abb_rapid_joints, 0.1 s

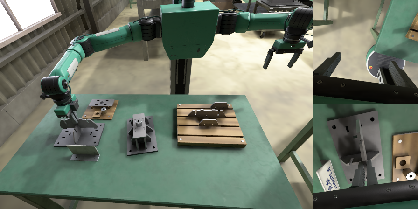R joints 81 69 -79 73 -94 91 -83, 601 -614 915, 0 -1 -100, -100 5 0, 6. L joints 98 75 -79 120 -79 105 -133, 449 386 1049, -1 0 -100, 0 -100 0, 110. Torso joints 582. Base. Camera 1129 -200 1476, -73 -2 -68, 3 100 -6
T_ROB_R: MoveAbsJ [80.7,69.2,-79.4,73.4,-94.5,90.9,-83.2], vmax, fine, tool0;
T_ROB_R: g_MoveTo 5.9;
T_ROB_L: MoveAbsJ [97.8,75.3,-79.4,120.5,-78.5,104.5,-133.2], vmax, fine, tool0;
T_ROB_L: g_MoveTo 110.0;
Set_torso [582.1];
Set_base [0.0,0.0,0.0];

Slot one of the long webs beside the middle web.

T_ROB_R: MoveAbsJ [79.7,69.0,-79.8,72.9,-94.2,89.8,-83.4], vmax, fine, tool0;
T_ROB_R: g_MoveTo 0.0;
T_ROB_L: MoveAbsJ [97.8,75.1,-79.4,120.3,-78.5,104.6,-133.2], vmax, fine, tool0;
